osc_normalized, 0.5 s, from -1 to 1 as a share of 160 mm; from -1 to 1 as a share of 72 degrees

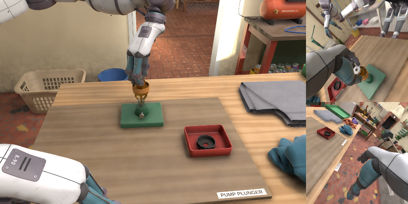R 685 -201 216, 0 0 -100, 100 0 0, 119, tips 21 -14 152, 30 130 154, 6 130 155. L 795 298 186, 0 1 -100, 40 92 1, 35, tips 21 -30 153, 34 -86 154, 9 -86 155. Camera 812 -402 581, 3 81 -58, 100 -3 0

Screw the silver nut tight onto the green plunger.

[0.000, 0.000, 0.000, 0.000, 0.000, 0.000, -1.00, 0.000, 0.000, 0.000, 0.000, 0.000, 0.000, 0.000, 0.000, 0.000, -0.001, -0.002, -0.002, 0.002, 0.003, 0.704, 0.41, 0.000, 0.000, 0.000, 0.000, 0.000, 0.000, 0.000, 0.000, 0.000]
